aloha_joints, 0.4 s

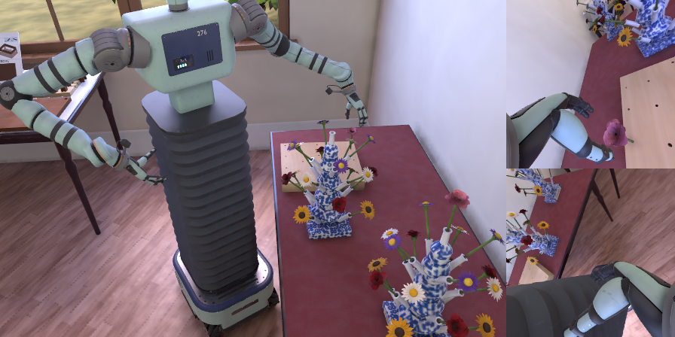R joints -28 75 -30 129 -95 39 -133, 121 -202 1001, -33 92 -22, 54 -1 -84, 81, tips 13 -10 103, 18 89 104, 3 90 105. L joints -35 42 28 76 100 -49 -41, 136 638 891, 0 0 -100, -99 -14 0, 62, tips 13 -2 105, 20 -76 105, 6 -76 106. Torso joints 441. Base. Camera 1235 -427 1781, -71 37 -60, 50 87 -6
[-0.614, 0.728, 0.480, 1.324, 1.751, -0.854, -0.712, 0.77, 0.013, -0.002, 0.105, 0.020, -0.076, 0.105, 0.006, -0.076, 0.106, -0.490, 1.306, -0.519, 2.259, -1.662, 0.674, -2.328, 1.00, 0.013, -0.010, 0.103, 0.018, 0.089, 0.104, 0.003, 0.090, 0.105, 0.441, 0.000, 0.000, 0.000]

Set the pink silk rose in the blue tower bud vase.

[-0.527, 0.684, 0.466, 1.193, 1.761, -0.846, -0.835, 0.70, 0.013, -0.006, 0.105, 0.020, -0.071, 0.105, 0.006, -0.071, 0.106, -0.489, 1.305, -0.520, 2.259, -1.663, 0.674, -2.326, 1.00, 0.013, -0.010, 0.103, 0.018, 0.089, 0.104, 0.003, 0.090, 0.105, 0.441, 0.000, 0.000, 0.000]
